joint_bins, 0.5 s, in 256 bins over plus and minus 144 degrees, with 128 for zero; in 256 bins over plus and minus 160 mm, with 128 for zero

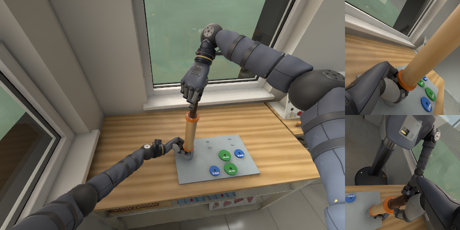R joints 95 23 -85 63 129 -106 -99, 530 -106 394, -1 2 -100, -84 54 1, 28, tips 15 17 124, 15 76 125, 6 43 74, -10 40 66, -21 39 60. L joints 34 10 -59 54 131 -33 -27, 529 -110 75, -33 -89 -32, -94 35 -1, 5, tips 16 -32 124, 16 -61 125, 7 -45 64, -10 -43 57, -22 -41 51. Torso joints 772. Base. Camera 132 -4 727, 71 -3 -70, -5 -100 0

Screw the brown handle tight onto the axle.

141 116 99 122 138 122 85 75 128 128 128 128 128 128 128 128 128 128 128 128 128 128 128 128 128 128 128 128 128 128 0 128 128 128 128 128 128 128 128 128 128 128 128 128 128 128 128 128 128 128
